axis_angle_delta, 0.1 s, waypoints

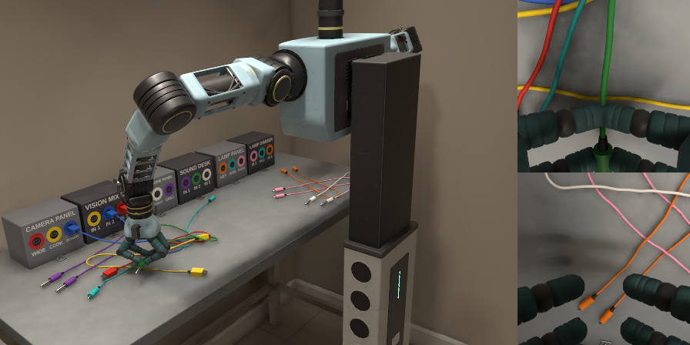R 332 -367 140, 0 0 -100, -26 97 0, 24, tips 19 -20 109, 19 20 109, -19 20 109, -19 -20 109. L 295 452 25, 0 0 -100, -85 -52 0, 0, tips 19 4 107, 19 -6 107, -19 -11 107, -19 11 107. Base. Camera -643 1100 641, 62 -71 -33, -77 -64 -4

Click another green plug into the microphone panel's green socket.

right position: 0.0 0.0 0.0; rotation: -0.78 -0.62 0.02 0.2; gripper: 2.4; thumb: 0.0 0.0 0.0; index: 0.0 0.0 0.0; middle: 0.0 0.0 0.0; ring: 0.0 0.0 0.0
left position: 0.4 -0.6 5.4; rotation: -0.63 0.74 -0.23 0.1; thumb: 0.0 -1.4 -1.4; index: 0.0 2.0 -2.2; middle: 0.0 2.1 -2.0; ring: 0.0 -2.1 -2.1
base: 0.0 0.1 0.0
